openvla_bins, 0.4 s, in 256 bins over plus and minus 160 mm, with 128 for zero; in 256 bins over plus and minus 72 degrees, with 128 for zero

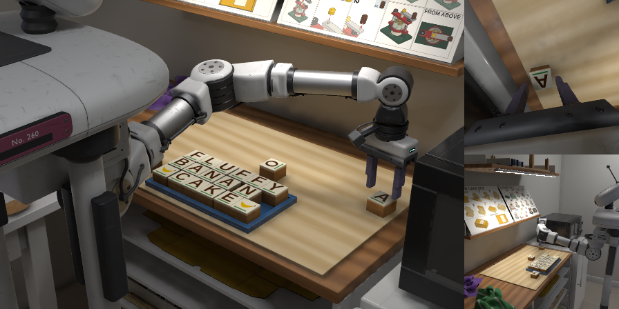R 315 67 1427, 1 89 46, -67 -34 66, 54. Base. Camera 1624, 0 -89 -45

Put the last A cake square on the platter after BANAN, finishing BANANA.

128 148 138 128 128 128 118 128 128 128
